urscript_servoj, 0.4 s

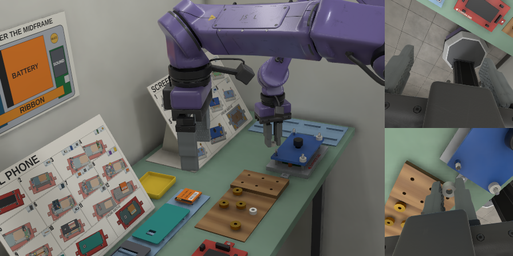R joints 141 19 -3 116 -22 -29 83, 434 -319 106, 1 1 -100, -90 -44 -1, 19. L joints 152 36 33 89 -12 -102 57, 518 276 394, 0 0 -100, 0 -100 0, 94. Torso joints 795. Base. Camera 328 1031 803, 22 -88 -43, -97 -21 -7
servoj([2.4620, 0.3339, -0.0575, 2.0275, -0.3855, -0.5129, 1.4536]) # right
rq_move(204) # right
servoj([2.6526, 0.6278, 0.5769, 1.5522, -0.2163, -1.7746, 0.9985]) # left
rq_move(0) # left
set_torso([0.795])
set_base([0.000, 0.000, 0.0000])

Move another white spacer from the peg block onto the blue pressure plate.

servoj([2.4831, 0.3760, -0.1060, 2.0397, -0.4172, -0.5117, 1.4229]) # right
rq_move(255) # right
servoj([2.6528, 0.6275, 0.5769, 1.5528, -0.2171, -1.7740, 0.9989]) # left
